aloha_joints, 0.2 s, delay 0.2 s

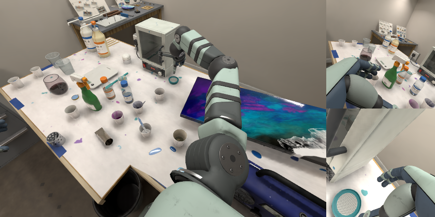R joints 115 74 72 61 75 30 -30, 460 -700 969, 10 0 -99, 20 -98 3, 64, tips 13 1 105, 20 78 106, 5 78 106, -9 34 55. L joints 135 45 39 108 -10 -15 9, 524 17 1146, -20 -90 -39, -98 19 4, 81, tips 13 10 103, 18 -89 104, 3 -90 105, -11 -90 102. Torso joints 716. Base. Head -53 50. Camera 103 -98 1446, 39 -50 -78, -80 -60 -1
[2.356, 0.789, 0.689, 1.887, -0.172, -0.258, 0.152, 1.00, 0.013, 0.010, 0.103, 0.018, -0.089, 0.104, 0.003, -0.090, 0.105, -0.011, -0.090, 0.102, 2.003, 1.291, 1.264, 1.067, 1.307, 0.530, -0.524, 0.80, 0.013, 0.001, 0.105, 0.020, 0.078, 0.106, 0.005, 0.078, 0.106, -0.009, 0.034, 0.055, 0.716, 0.000, 0.000, 0.000, -0.927, 0.867]

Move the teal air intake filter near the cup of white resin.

[2.357, 0.790, 0.689, 1.889, -0.172, -0.257, 0.152, 1.00, 0.013, 0.010, 0.103, 0.018, -0.089, 0.104, 0.003, -0.090, 0.105, -0.011, -0.090, 0.102, 1.973, 1.255, 1.262, 1.056, 1.312, 0.518, -0.467, 1.00, 0.013, -0.009, 0.104, 0.020, 0.087, 0.105, 0.005, 0.088, 0.106, -0.009, 0.034, 0.056, 0.716, 0.000, 0.000, 0.000, -0.926, 0.867]
